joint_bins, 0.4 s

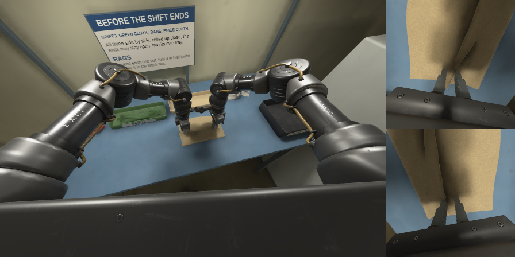R joints 83 12 -116 72 -66 6 51, 547 -157 22, -10 -2 -100, 98 19 -10, 20. L joints 84 -4 -120 67 -61 11 85, 521 25 22, -11 -1 -99, -98 -19 11, 20. Torso joints 837. Base. Head -3 57. Camera 120 -4 670, 54 -3 -84, -5 -100 0

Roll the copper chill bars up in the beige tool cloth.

134 128 131 126 126 129 127 45 135 129 129 129 127 129 127 47 128 128 128 128 128 128
